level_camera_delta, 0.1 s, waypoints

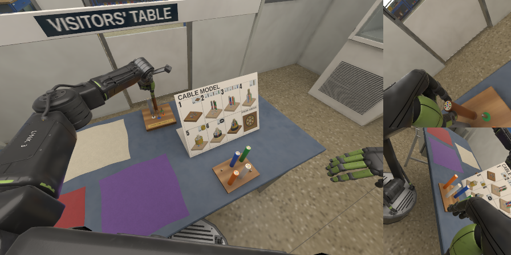R 471 404 140, 0 100 0, -98 0 18, 96, tips 15 -12 123, 21 106 124, 4 106 125, -13 107 122, -28 104 102. L -214 465 623, -1 100 -1, 37 0 -93, 6, tips 15 -31 124, 15 -60 125, 7 -45 62, -10 -42 56, -22 -42 51. Base. Head 5 50. Camera 1406, 0 77 64, 100 0 0

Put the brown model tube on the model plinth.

R500500500 L500504500500500500494t501485495i503516494m500500500r501501500l501501501 B500500500 E500500
